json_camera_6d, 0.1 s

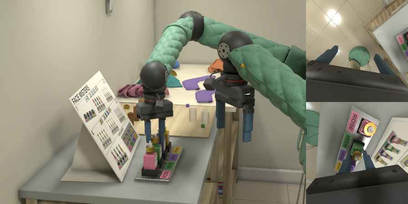R 7 118 1653, 2 97 26, -91 12 -39, 34. L 204 71 1297, 1 97 26, -41 -23 88, 110. Camera 642, -1 -97 -26
{"right": {"position": [0.007, 0.118, 1.653], "rotation": [0.405, 0.230, -0.885, -0.914, 0.118, -0.387], "gripper": 0.034}, "left": {"position": [0.204, 0.071, 1.297], "rotation": [-0.912, 0.118, -0.394, -0.411, -0.230, 0.882], "gripper": 0.110}}

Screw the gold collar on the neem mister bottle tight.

{"right": {"position": [0.007, 0.118, 1.654], "rotation": [0.786, 0.147, -0.600, -0.617, 0.214, -0.757], "gripper": 0.034}, "left": {"position": [0.204, 0.071, 1.297], "rotation": [-0.912, 0.118, -0.393, -0.410, -0.230, 0.882], "gripper": 0.110}}
